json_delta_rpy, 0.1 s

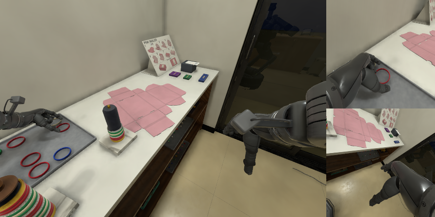R 392 -194 977, 0 0 -100, 100 0 0, 96, tips 15 -12 123, 21 106 124, 4 106 125, -13 107 122, -28 104 102. L 629 485 841, 24 -52 -82, -91 -42 0, 51, tips 15 -1 125, 15 -92 125, 6 -44 74, -10 -40 66, -22 -39 60. Base. Camera 177 1 1266, 80 0 -60, 0 -100 0

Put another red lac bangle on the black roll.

{"left": {"position": {"x": 0.6, "y": 0.5, "z": -1.8}, "grip": 0.54}}
